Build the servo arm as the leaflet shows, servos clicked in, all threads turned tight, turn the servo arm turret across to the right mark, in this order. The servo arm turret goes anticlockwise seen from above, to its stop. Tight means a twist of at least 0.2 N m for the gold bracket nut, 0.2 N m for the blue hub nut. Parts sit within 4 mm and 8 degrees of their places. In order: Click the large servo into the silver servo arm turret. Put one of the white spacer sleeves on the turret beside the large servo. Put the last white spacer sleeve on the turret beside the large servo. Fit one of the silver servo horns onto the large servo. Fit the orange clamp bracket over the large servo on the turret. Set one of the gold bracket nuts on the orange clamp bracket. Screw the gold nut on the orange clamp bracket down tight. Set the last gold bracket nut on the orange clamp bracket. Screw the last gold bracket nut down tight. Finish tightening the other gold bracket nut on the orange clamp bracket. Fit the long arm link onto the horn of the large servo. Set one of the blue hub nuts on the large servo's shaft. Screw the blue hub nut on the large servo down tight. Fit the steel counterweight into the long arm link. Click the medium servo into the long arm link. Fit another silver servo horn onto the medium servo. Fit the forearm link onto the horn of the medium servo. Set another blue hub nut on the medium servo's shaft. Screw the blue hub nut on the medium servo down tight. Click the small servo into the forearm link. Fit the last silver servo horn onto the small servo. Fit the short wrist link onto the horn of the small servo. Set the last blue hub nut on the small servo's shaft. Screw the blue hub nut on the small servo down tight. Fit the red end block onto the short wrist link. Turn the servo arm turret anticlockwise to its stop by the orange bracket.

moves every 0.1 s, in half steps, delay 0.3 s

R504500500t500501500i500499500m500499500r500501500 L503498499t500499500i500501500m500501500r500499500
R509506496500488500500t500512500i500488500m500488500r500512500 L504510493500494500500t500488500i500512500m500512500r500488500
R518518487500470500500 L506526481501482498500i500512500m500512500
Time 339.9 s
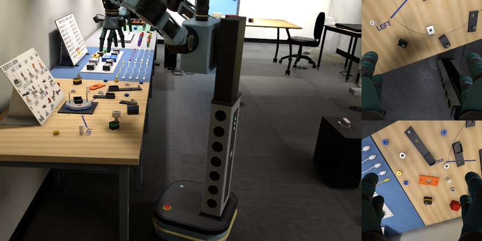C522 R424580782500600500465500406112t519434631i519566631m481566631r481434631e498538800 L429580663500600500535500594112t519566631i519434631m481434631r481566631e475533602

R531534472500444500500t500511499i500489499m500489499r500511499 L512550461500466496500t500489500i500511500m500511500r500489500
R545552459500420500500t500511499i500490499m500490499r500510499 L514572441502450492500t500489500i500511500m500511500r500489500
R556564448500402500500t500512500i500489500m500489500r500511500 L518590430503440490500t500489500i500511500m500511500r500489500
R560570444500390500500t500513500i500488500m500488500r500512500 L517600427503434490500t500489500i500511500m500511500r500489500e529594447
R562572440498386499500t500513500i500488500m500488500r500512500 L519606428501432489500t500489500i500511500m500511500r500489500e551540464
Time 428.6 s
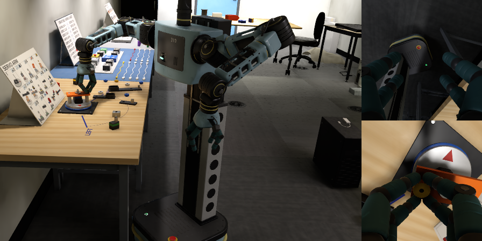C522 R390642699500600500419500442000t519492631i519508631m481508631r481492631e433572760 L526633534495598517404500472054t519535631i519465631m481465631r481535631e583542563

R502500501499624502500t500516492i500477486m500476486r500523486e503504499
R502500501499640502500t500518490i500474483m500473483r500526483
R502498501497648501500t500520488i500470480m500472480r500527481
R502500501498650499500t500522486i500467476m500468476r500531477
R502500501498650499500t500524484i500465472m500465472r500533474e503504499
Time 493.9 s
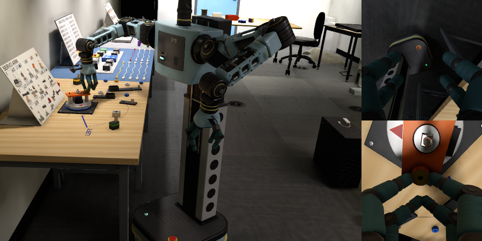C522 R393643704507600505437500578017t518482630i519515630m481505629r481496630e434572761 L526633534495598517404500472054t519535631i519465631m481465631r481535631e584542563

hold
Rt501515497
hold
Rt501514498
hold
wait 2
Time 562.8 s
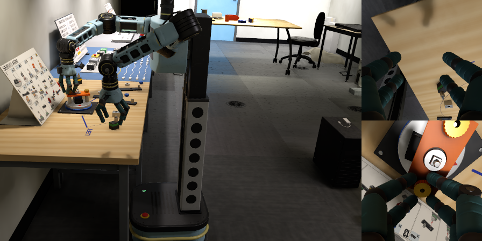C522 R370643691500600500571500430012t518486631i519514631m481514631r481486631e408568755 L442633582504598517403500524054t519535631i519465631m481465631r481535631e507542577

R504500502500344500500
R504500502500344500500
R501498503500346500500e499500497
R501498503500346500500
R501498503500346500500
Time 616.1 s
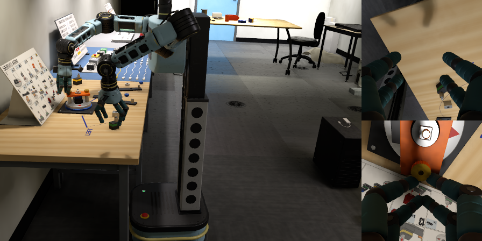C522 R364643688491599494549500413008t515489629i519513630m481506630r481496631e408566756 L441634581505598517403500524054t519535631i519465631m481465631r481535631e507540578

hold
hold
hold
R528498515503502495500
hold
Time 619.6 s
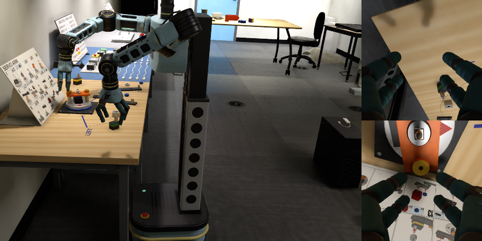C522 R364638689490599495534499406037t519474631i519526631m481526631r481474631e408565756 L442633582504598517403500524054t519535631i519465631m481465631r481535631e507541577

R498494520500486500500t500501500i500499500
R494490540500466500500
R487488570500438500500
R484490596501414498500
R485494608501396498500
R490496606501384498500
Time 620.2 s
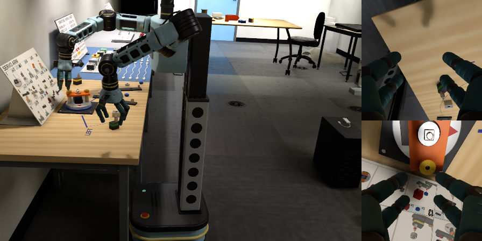C522 R364637692490599494543499410035t519474631i519526631m481526631r481474631e409564758 L442633582504598517403500524054t519535631i519465631m481465631r481535631e507541577

R495498597502380501500
R498500588502378501500
R504500575502378501500
R510500565502378501500
R518500551502378501500
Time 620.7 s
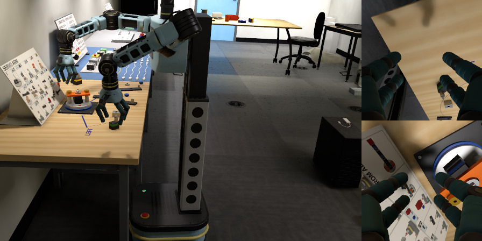C522 R361636712497599490593499464035t519474631i519525631m481526631r481474631e411565774 L442633582504598517403500524054t519535631i519465631m481465631r481535631e507541577

R524498540502378501500
R530498528502378501500e505496512
R536500517502378501500
R544500503500378500500
R548500492500378500500
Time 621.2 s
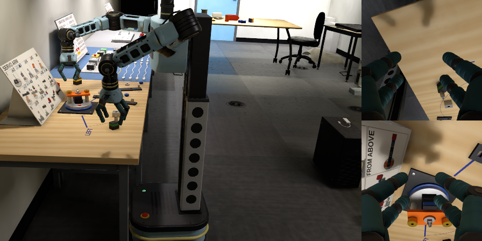C522 R364636724505600491588500547035t519474631i519525631m481526631r481474631e414567782 L442633582504598517403500524054t519535631i519465631m481465631r481535631e507541577

R555498478500378500500
R561500467500378500500
R568500455500378500500
R573500446500378500500
R577500435500380500500e488494468
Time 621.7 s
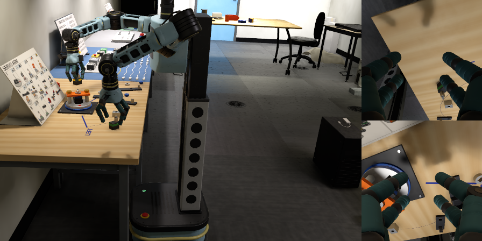C522 R371636724509600497530500595035t519474631i519525631m481526631r481474631e414567784 L442633582504598517403500524054t519535631i519465631m481465631r481535631e507541577

R579502429500386500500e485494460
R573510433500402500500e484500455
R560520444498422499500e487506457
R541532463498452499500
R521538482498476499500
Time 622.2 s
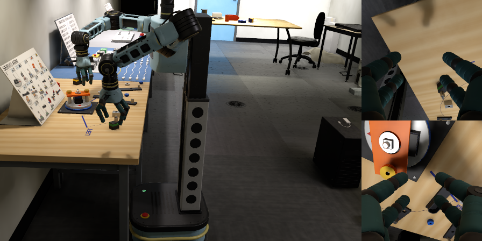C522 R387636711506600506441499581035t519474631i519525631m481526631r481474631e412566779 L442633582504598517403500524054t519535631i519465631m481465631r481535631e506541577

R510528494
hold
R502506501
hold
hold
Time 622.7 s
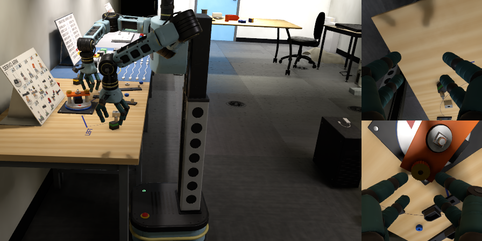C522 R394642705505600507421500561035t519474631i519525631m481526631r481474631e411568773 L442633582504598517403500524054t519535631i519465631m481465631r481535631e507542578

hold
Rt500506500i500495500m500494500r500505500
hold
R502500501t500506500i500495500m500494500r500505500
Rt500506500i500495500m500494500r500505500
Rt500506500i500495500m500494500r500505500
Rt500501500i500495500m500494500r500505500
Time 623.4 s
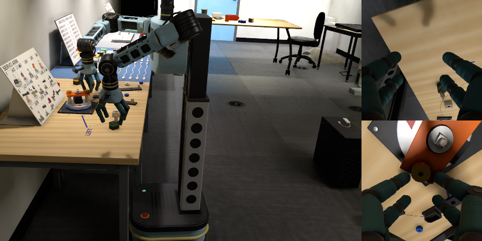C522 R394643704505600507421500561027t519479631i519522631m481522631r481477631e410569772 L442633582504598517403500524054t519535631i519465631m481465631r481535631e507542578

Rt500500499i500499500m500494500r500505500
Rm500494500r500505500
Rm500494499r500505500
Rm500494500r500505500
Rm500495500r500505500
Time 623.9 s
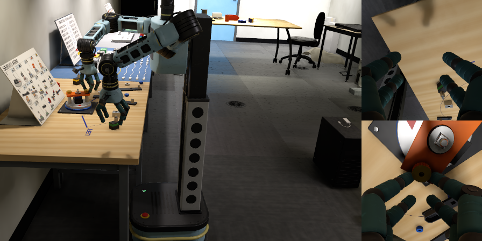C522 R394643704505600507421500561020t519482632i519518632m481514631r481484631e410569772 L442633582504598517403500524054t519535631i519465631m481465631r481535631e507542578

Rm500496500r500505500
Rr500505500
Ri500498500r500501500
Rt500509497i500486495m500487493r500512494
Rt500514495i500479491m500480489r500519489
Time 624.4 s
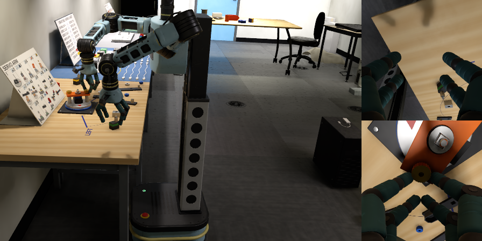C522 R394643704505600507421500561020t519482631i519518631m481506631r481491631e410569772 L442633582504598517403500524054t519535631i519465631m481465631r481535631e507542578

Rt500513495m500481489
R500500500t500515493i500477489m500478486r500521487
R497500496t500517492i500474486m500475483r500525484
R496498495t500519491i500471484m500471480r500528481
R493498492t500521490i500467481m500469477r500531478
R491498488499502502500t500523488i500464477m500466473r500534474
R488498484499504502500t500525487i500463475m500465471r500535472
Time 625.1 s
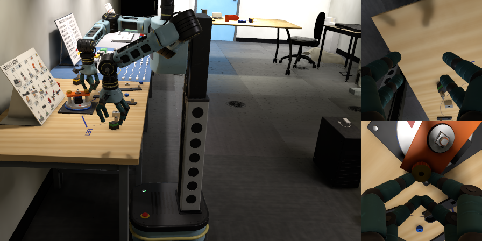C522 R394643704506600507421500561014t518485630i519515630m481504630r481494630e410569772 L442633582504598517403500524054t519535631i519465631m481465631r481535631e507542578

R487498482499508502500
R487498482499512502500
R489498483499516502500
R489498483496524503500
R489498483496530503500
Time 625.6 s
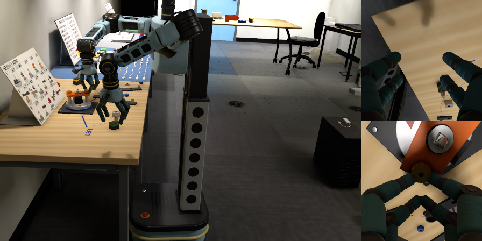C522 R394643704506600507422500563014t517485630i519515630m481503630r481494630e410569771 L443633583504599517403500524054t519535631i519465631m481465631r481535631e507542578

R489498483496530503500
hold
hold
R484498487499504502500
hold
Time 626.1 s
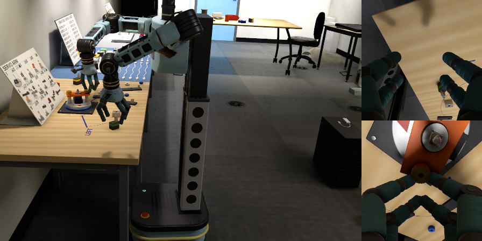C522 R394643704507600506432500573014t516485630i519515630m481503630r481494630e410570771 L443633583504599517403500524054t519535631i519465631m481465631r481535631e507542578

hold
R485498485499514502500
R485498482497524501500
R484500484497524501500
hold
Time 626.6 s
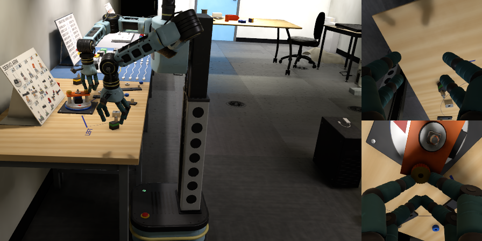C522 R395643703507600506436500577014t516485630i519515630m481503630r481494630e410570770 L443633583504599517403500524054t519535631i519465631m481465631r481535631e507542577

R483498486498508504500
hold
hold
hold
R483498486497508501500
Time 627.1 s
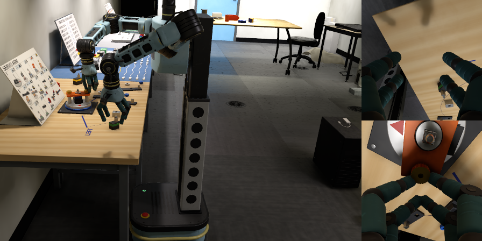C522 R395643703508600505445500583013t515485630i519515630m481503630r481494630e410570770 L443633583504599517403500524054t519535631i519465631m481465631r481535631e507542577

R483498486497514501500
hold
hold
hold
R480498487498504504500
hold
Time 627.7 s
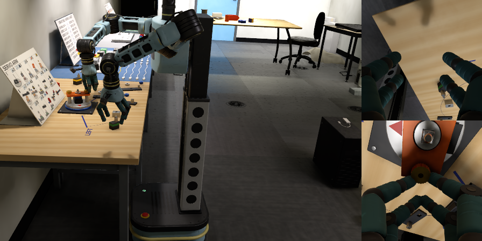C522 R395643703508600505449500586013t515486630i519515630m481503630r481494630e410570770 L443633583504599517403500524054t519535631i519465631m481465631r481535631e507542577

hold
hold
R480498487499508502500
R480498487499512502500
R480498487496512503500
R480498487496510503500
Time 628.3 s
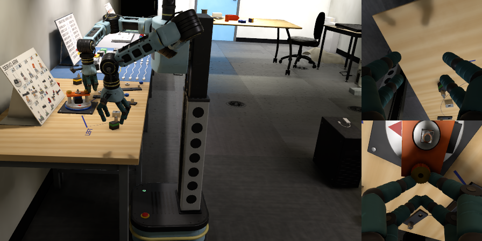C522 R395643702508600505450500586013t515486630i519515630m481503630r481494630e410570770 L443633583504599517403500524054t519535631i519465631m481465631r481535631e507542577

hold
hold
R479498489
hold
R479498489499506502500
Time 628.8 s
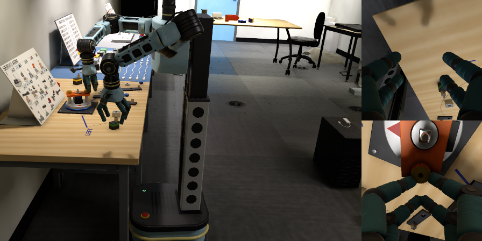C522 R395643702508600504454500589013t514486629i519515630m481503630r481494630e410570770 L443633583504599517403500524054t519535631i519465631m481465631r481535631e507542577

R479498489499510502500
R480498487498514504500
hold
hold
hold
R476498489
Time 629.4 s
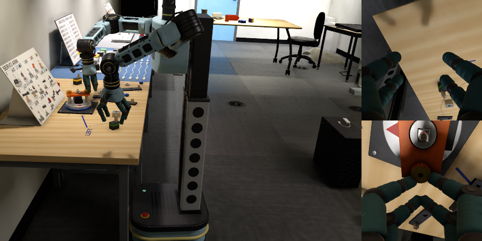C522 R396643702509600505457500590012t514486629i519515630m481503630r481494630e410570770 L443633583504599517403500524054t519535631i519465631m481465631r481535631e507542577

hold
R478498490t502517491i500471483m500472480r500528481
R489500496t501506498i500489496m500489495r500510495
R500500500t500499500i500501500m500501500r500499500
R504500502t501497500i500503500m500503500r500497500
R504498502t501496500i500504500m500505500r500496500
R504490505500500500500t502487500i500512500m500519500r500484500
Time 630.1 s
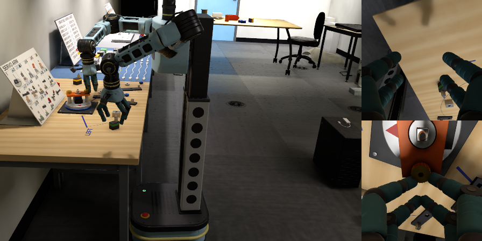C522 R396643702508600504460500591012t514487629i519515630m481504630r481494630e410570771 L443633582504599517403500524054t519535631i519465631m481465631r481535631e507542577

R506480506t502485501i500513500r500484501
R506470506t503492501i500507500m500515500
R503468504t503500501i500499500m500507500r500494500
R502476501i500497500
hold
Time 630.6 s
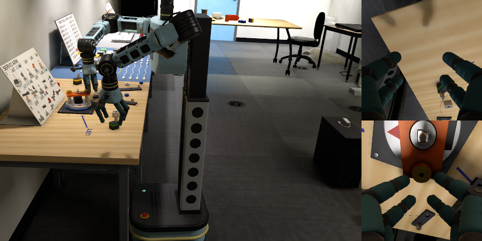C522 R396643702507600503460500592031t515477630i519524631m481515631r481483631e410569772 L442633582504598517403500524054t519535631i519465631m481465631r481535631e507542578

Rr500499500
hold
hold
R506492519t500494500i500506500m500507500r500493500
R510488540499502502500
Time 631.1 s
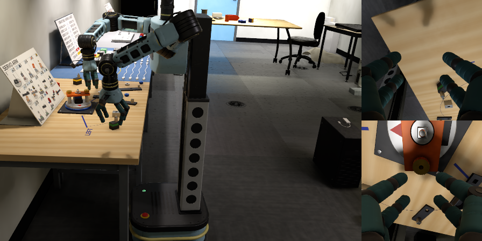C522 R396638702507600503460500592037t518474631i519526631m481525631r481474631e411567773 L442633582504598517403500524054t519535631i519465631m481465631r481535631e507542578

R518490571499504502500
R523500599499504502500
R530512621499506502500e551496603
R533524632498506504500
R535530637498506504500
R535532640500506504500
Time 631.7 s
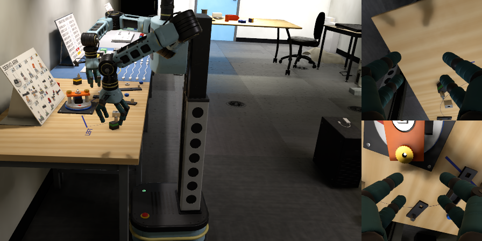C522 R398637711506600503461500592048t518468631i519532631m481532631r481468631e414567783 L442633582504598517403500524054t519535631i519465631m481465631r481535631e507542578

R535532640501506503500
R535534640501506503500
R535534640501506503500
R535534640501506503500
R535532636501506503500
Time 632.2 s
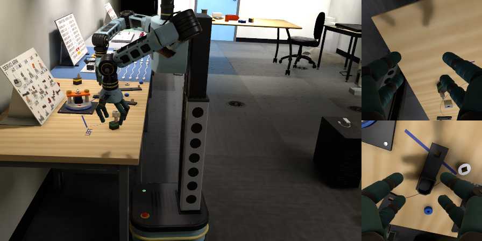C522 R404642738503600501465500594048t518468631i519532631m481532631r481468631e431568806 L442633582504598517403500524054t519535631i519465631m481465631r481535631e507542577

R534530626501506503500
R527526606501504503500
R521520582501504503500
R513512551
R508506527
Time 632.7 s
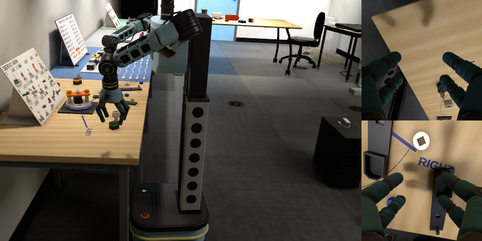C522 R411649766501600500469500595048t518468631i519532631m481532631r481468631e458572821 L442633582504598517403500524054t519535631i519465631m481465631r481535631e507542577

hold
hold
hold
hold
hold
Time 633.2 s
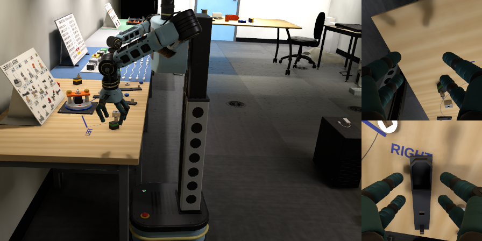C522 R413652776500600500471500596048t518468631i519532631m481532631r481468631e469572823 L442633582504598517403500524054t519535631i519465631m481465631r481535631e507542577

R501498498
hold
hold
R501500498
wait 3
R502512501
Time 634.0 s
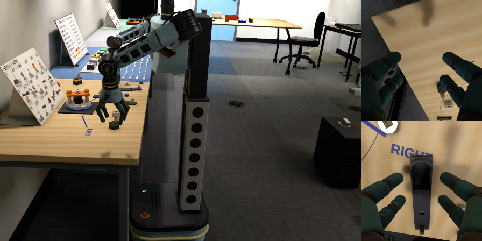C522 R413652776500600500471500596048t518468631i519532631m481532631r481468631e468572823 L442633582504598517403500524054t519535631i519465631m481465631r481535631e507542577

R502526501
R500538500
R500544500
R500542500
R501536498
R502522501
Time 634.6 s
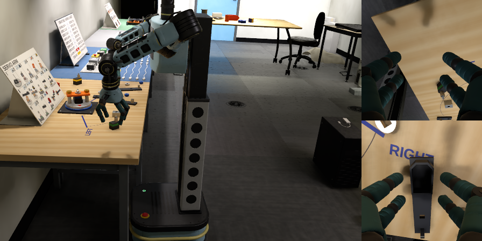C522 R413655776500600500471500596048t518468631i519532631m481532631r481468631e466573823 L442633582504598517403500524054t519535631i519465631m481465631r481535631e507542577

hold
R502504501
hold
hold
hold
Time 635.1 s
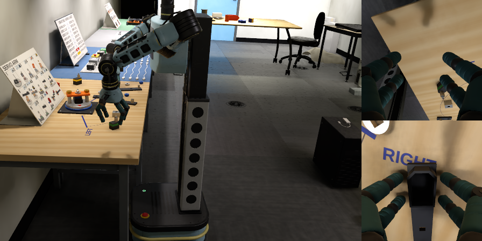C522 R413662776500600500471500596048t518468631i519532631m481532631r481468631e463573823 L442633582504598517403500524054t519535631i519465631m481465631r481535631e507542577

Rt500512500i500488500m500488500r500512500
R500498500
Rt500511500i500489500m500489500r500511500
Rt500505498i500492498m500492498r500508498
Rt500513494i500479492m500479492r500519492
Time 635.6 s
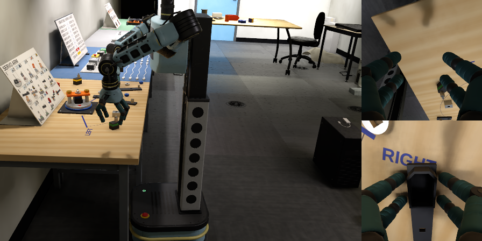C522 R413662776500600500471500596037t518474631i519527631m481527631r481473631e463573822 L442633582504598517403500524054t519535631i519465631m481465631r481535631e507542577

Rt500520491i500468485m500469485r500530486
R501488498500498500500m500469486
R502470492500496500500
R498454467500486500500
R493448430500468500500
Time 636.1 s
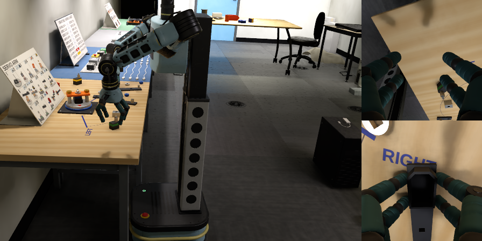C522 R412662776500600500471500596030t518477630i519523631m481523631r481477631e463573822 L442633582504598517403500524054t519535631i519465631m481465631r481535631e507542577

R487448395500450500500
R481448371500440500500e386486463
R480446361498434499500e372478446
R480446357500434500500e367470430
R480446357500434500500
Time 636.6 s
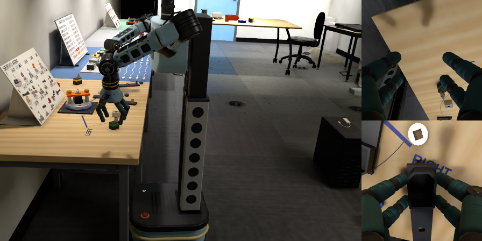C522 R411654767500600500457500590030t518477630i519523631m481523631r481477631e458573821 L442633582504598517403500524054t519535631i519465631m481465631r481535631e507542577

R481446355500432500500
R481446355498432499500
R481446355498432499500
R480448353497432501500e414474378
R480454353497430501500e426476373
